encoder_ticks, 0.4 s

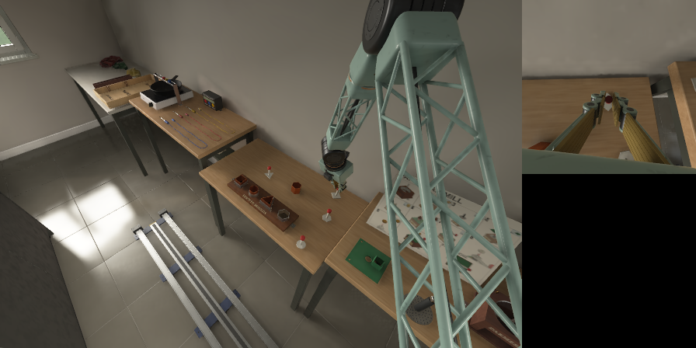R joints -10 55 108 -91 20 -42, 869 29 78, 33 -29 -90, -65 -76 0, 18. Torso joints 159. Base. Head 14 45. Camera 59 230 889, 69 18 -70, 25 -97 0
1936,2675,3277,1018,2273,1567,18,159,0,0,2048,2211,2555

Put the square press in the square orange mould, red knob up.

1929,2656,3284,1046,2273,1533,11,159,0,0,2048,2211,2555
